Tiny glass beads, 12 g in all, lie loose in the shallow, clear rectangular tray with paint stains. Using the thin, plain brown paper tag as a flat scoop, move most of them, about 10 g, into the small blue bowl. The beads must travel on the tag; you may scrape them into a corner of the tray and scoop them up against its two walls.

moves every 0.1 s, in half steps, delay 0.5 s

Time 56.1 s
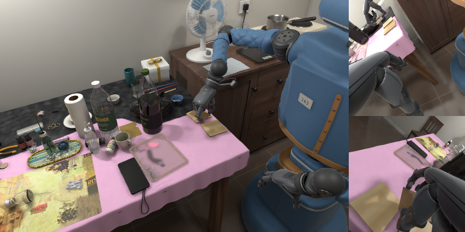C538 R524665447503600494421499438028t517517608i527577609m506545566r487541558e554611540 L581679363500600500552500415096t517513622i529394623m506393625r482393621e658646308

R460508408499510502500
R454508412500510500500e475512400
R449508415499510502500e480506402
R444508418497510500500e488506409
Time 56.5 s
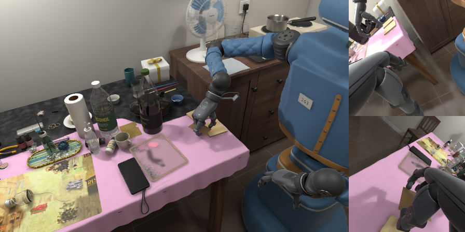C538 R520667425504600494416500445028t517517608i527577609m506545566r487541558e541620518 L581679363500600500552500415096t517513622i529394623m506393625r482393621e658646308

R438504424491506495500e495506422
R432498432482502490500e499504436
R428498439479500488500e502502442
R426498445478500486500
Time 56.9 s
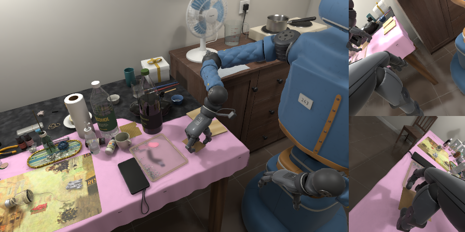C538 R512669407504600494413500451028t517517608i527577609m506545566r487541558e536623501 L581679363500600500552500415096t517513622i529394623m506393625r482393621e658646308

R428496455476500488500
R433494467476500488500
R450492481478500486500
R467490493479500488500
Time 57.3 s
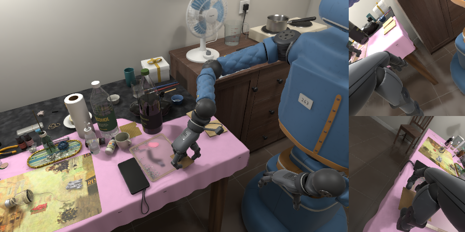C538 R499671389508599488411501455028t517517608i527577609m506545566r487541558e535624484 L581679362500600500552500415096t517513622i529394623m506393625r482393621e658646308

R483492501487502494500
R495494503
hold
R500496503499500502500
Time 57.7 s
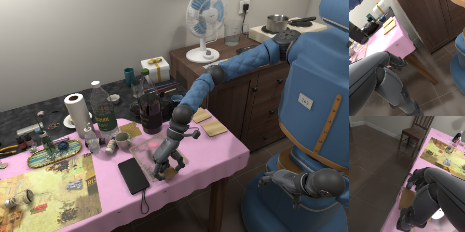C538 R483670377520594471411505454028t517517608i527577609m506545566r487541558e536624469 L581679362500600500552500415096t517513622i529394623m506393625r482393621e658646308

hold
R503498503
hold
hold
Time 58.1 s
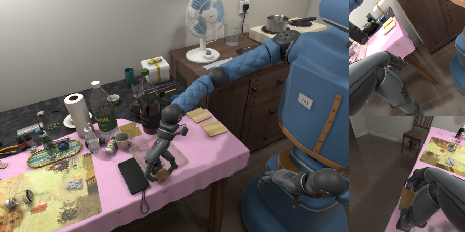C538 R480669376524590464411506454028t517517608i527577609m506545566r487541558e537624468 L581679363500600500552500415096t517513622i529394623m506393625r482393621e658646308

R503496503
hold
hold
R502502504
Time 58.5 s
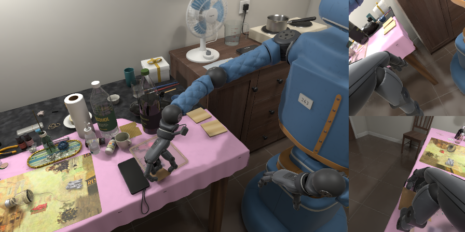C538 R480669376524590464411505454028t517517608i527577609m506545566r487541558e537624468 L581679363500600500552500415096t517513622i529394623m506393625r482393621e658646308

R502506507
R502508507
R502506504
R499504504
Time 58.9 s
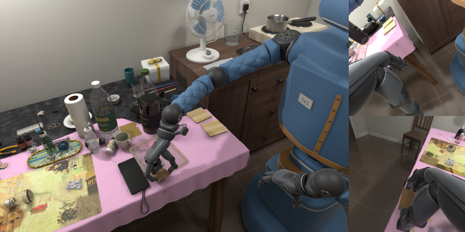C538 R480669376524590464411505454028t517517608i527577609m506545566r487541558e537624469 L581679363500600500552500415096t517513622i529394623m506393625r482393621e658646308

R498502506
R497504510506496502500
R498504514510494506500
R499504517512494510500
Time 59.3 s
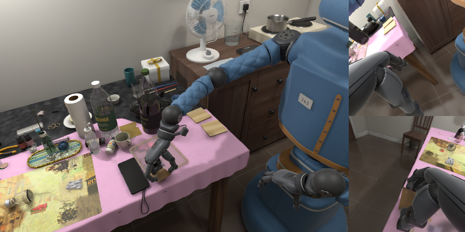C538 R480671377524590464411505454028t517517608i527577609m506545566r487541558e537625469 L581679363500600500552500415096t517513622i529394623m506393625r482393621e658646308

R495508522514494512500
R489508525515494513500
R487508528515498513500
R484504531512500510500
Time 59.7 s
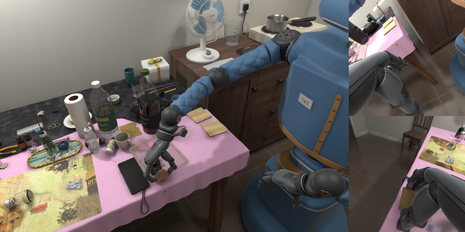C538 R479673378524591467412505453028t517517608i527577609m506545566r487541558e537625468 L581679363500600500552500415096t517513622i529394623m506393625r482393621e658646308

R484504534509500508500
R482502534508500506500
R482502534506500505500
R480500536505500504500e495492509
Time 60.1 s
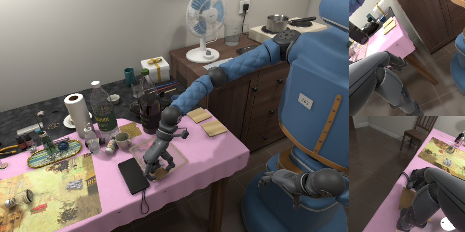C538 R476675383516596478414503450028t517517608i527577609m506545566r487541558e536624470 L581679363500600500552500415096t517513622i529394623m506393625r482393621e658646308

R480500536
R480496536502500501500
R482498537
R483498535
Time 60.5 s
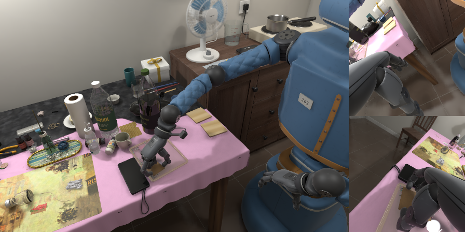C538 R473677389511598484414501450028t517517608i527577609m506545566r487541558e536624472 L581679363500600500552500415096t517513622i529394623m506393625r482393621e658646308

R482498534
R484498531
R485496530
R486496525502504501500
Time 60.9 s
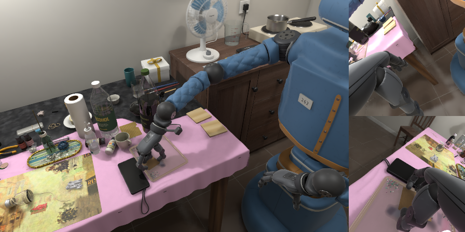C538 R467677397509599486414501450028t517517608i527577609m506545566r487541558e535623476 L581679363500600500552500415096t517513622i529394623m506393625r482393621e658646308

R490496521502510501500
R494496516500512500500
R497498513500512500500
R498498509500510500500
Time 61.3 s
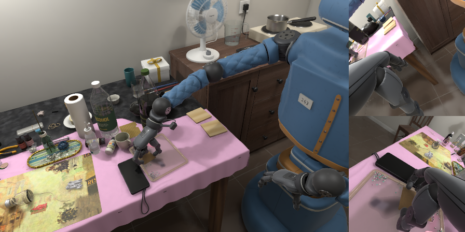C538 R463677405509599486414501450028t517517608i527577609m506545566r487541558e535623479 L581679363500600500552500415096t517513622i529394623m506393625r482393621e658646308

R499496507502508501500
R500496506
R503496503502500501500
R503496500503500503500
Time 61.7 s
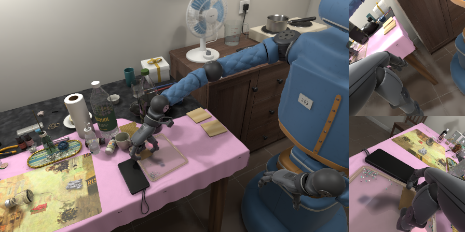C538 R460677408508599486411501455028t517517608i527577609m506545566r487541558e534622480 L581679363500600500552500415096t517513622i529394623m506393625r482393621e658646308

R503496500505500504500
R504496498506500505500
R504496498506500505500
R504496498507500504500
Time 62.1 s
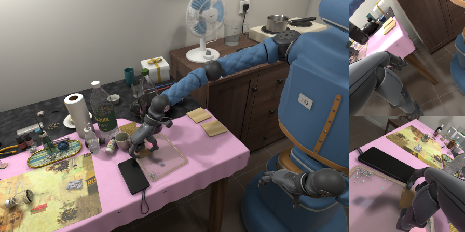C538 R459677410507599487408501460028t517517608i527577609m506545566r487541558e534622481 L581679363500600500552500415096t517513622i529394623m506393625r482393621e658646308

R504498501506500502500
R504496501505500504500
hold
R503494500502500501500
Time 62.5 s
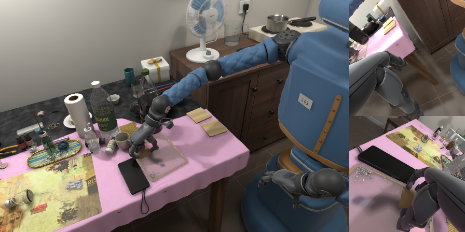C538 R459677410504599491408500460028t517517608i527577609m506545566r487541558e534622480 L581679363500600500552500415096t517513622i529394623m506393625r482393621e658646308

R502494501
R503492500
R503492500498500499500
R504492498497500497500
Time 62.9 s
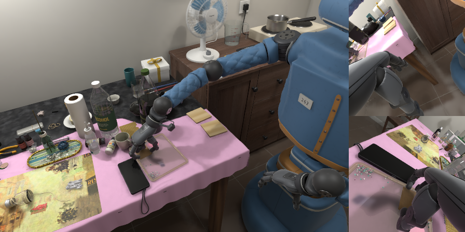C538 R459677410501600495408499460028t517517608i527577609m506545566r487541558e534622480 L581679363500600500552500415096t517513622i529394623m506393625r482393621e658646308

R506492500497500497500
hold
hold
hold
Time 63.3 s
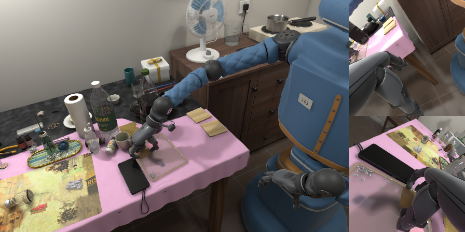C538 R459677409501600495408499460028t517517608i527577609m506545566r487541558e534621480 L581679363500600500552500415096t517513622i529394623m506393625r482393621e658646308

hold
hold
R502496504
hold
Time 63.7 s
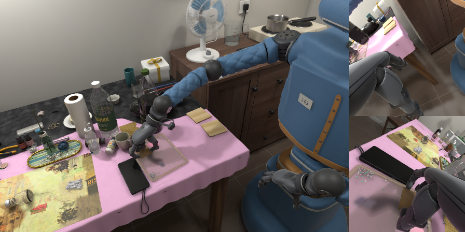C538 R460676409503600493408500460028t517517608i527577609m506545566r487541558e534621480 L581679363500600500552500415096t517513622i529394623m506393625r482393621e658646308

hold
hold
R506498500500500503500
R511498499
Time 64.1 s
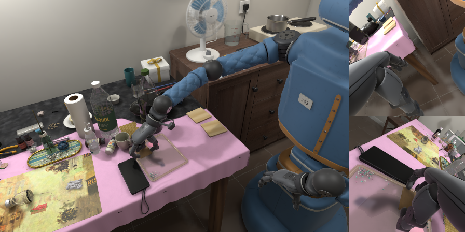C538 R460676409503600493408500460028t517517608i527577609m506545566r487541558e534621480 L581679363500600500552500415096t517513622i529394623m506393625r482393621e658646308

R518496500499500502500
R523496501499500502500e498498514
R530496499
R537492497
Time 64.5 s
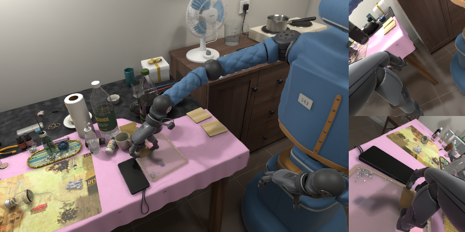C538 R460676409502600493408500460028t517517608i527577609m506545566r487541558e534621480 L581679363500600500552500415096t517513622i529394623m506393625r482393621e658646308

R545492499
R553492503
R561490505498496499500
R569488508498494499500
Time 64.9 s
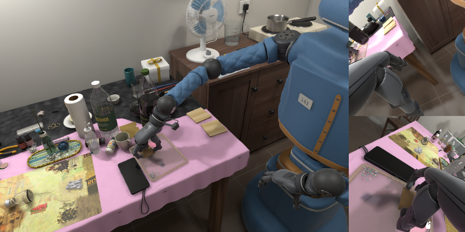C538 R464676409501600493408498460028t517517608i527577609m506545566r487541558e534621485 L581679363500600500552500415096t517513622i529394623m506393625r482393621e658646308

R578488513500492497500
R582488517500490497500e508496549
R583486526500490497500
R584486534500490497500
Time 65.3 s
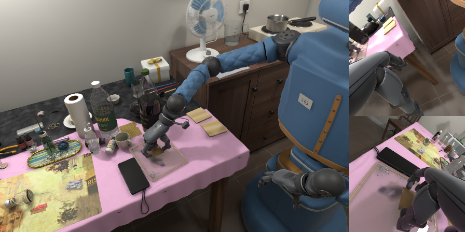C538 R473675409501600493409498460028t517517608i527577609m506545566r487541558e534622490 L581679363500600500552500415096t517513622i529394623m506393625r482393621e658646308

R581486540500490497500
R578486545500490497500
R574488552500488497500
R569488561501488498500e527478567
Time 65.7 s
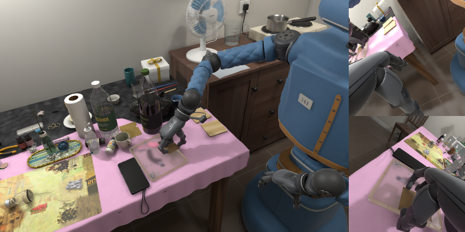C538 R492672413502600492412498453028t517517608i527577609m506545566r487541558e537622504 L581679363500600500552500415096t517513622i529394623m506393625r482393621e658646308

R561488567501490498500
R553488574501490498500
R543490579501490498500
R535490582501490498500
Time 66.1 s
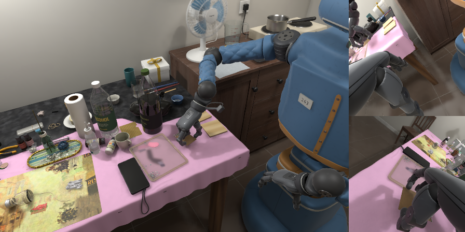C538 R507670421504600492415499447028t517517608i527577609m506545566r487541558e540621515 L581679363500600500552500415096t517513622i529394623m506393625r482393621e658646308

R527494586501490498500
R517494588501490498500
R509496589500490500500
R502496588502490501500
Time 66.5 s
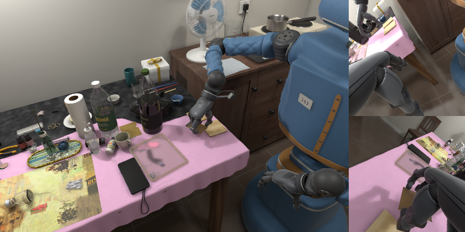C538 R521668439505600493420500440028t517517608i527577609m506545566r487541558e550614535 L581679363500600500552500415096t517513622i529394623m506393625r482393621e658646308

R494496587502490501500
R487498586502490501500
R483500585502490501500
R480500580503490500500
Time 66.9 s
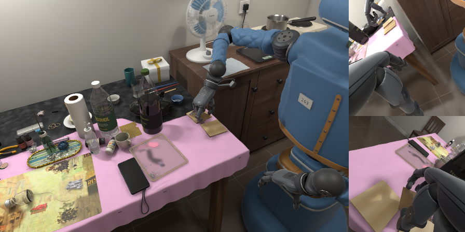C538 R524667456506600494424500435028t517517608i527577609m506545566r487541558e561607547 L581679363500600500552500415096t517513622i529394623m506393625r482393621e658646308

R478500573502494501500
R475500563
R478500554502498501500e512500505
R478500547
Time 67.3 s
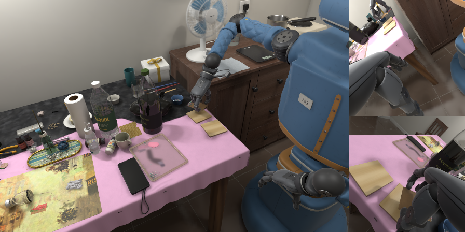C538 R522667477505600495430500429028t517517608i527577609m506545566r487541558e578595558 L581679363500600500552500415096t517513622i529394623m506393625r482393621e658646308

R481500539
R483500533
R487498528
R490496521
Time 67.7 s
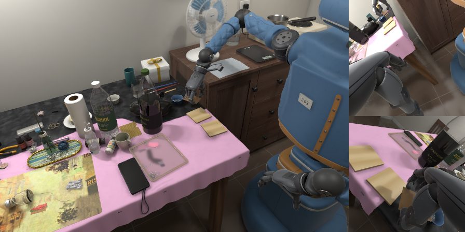C538 R517667490504600496432500427028t517517608i527577609m506545566r487541558e582591560 L581679363500600500552500415096t517513622i529394623m506393625r482393621e658646308

R494496513499500502500
R496496507497500500500
hold
hold
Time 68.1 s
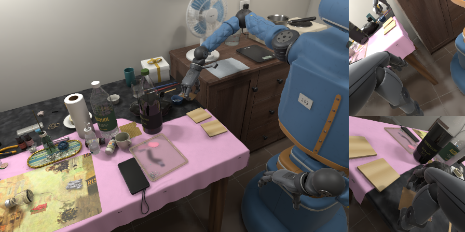C538 R512668499504600496432500427028t517517608i527577609m506545566r487541558e584592560 L581679363500600500552500415096t517513622i529394623m506393625r482393621e658646308

hold
hold
hold
hold
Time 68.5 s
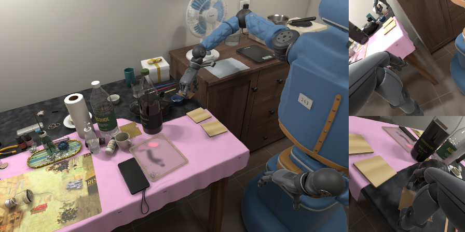C538 R510668501504600495432499427028t517517608i527577609m506545566r487541558e584592560 L581679363500600500552500415096t517513622i529394623m506393625r482393621e658646308

hold
R504500495505500497500
R502502494512500495500
R502502494515500494500
R503502497514502493500
R501498498512502495500
R501496498511500493500
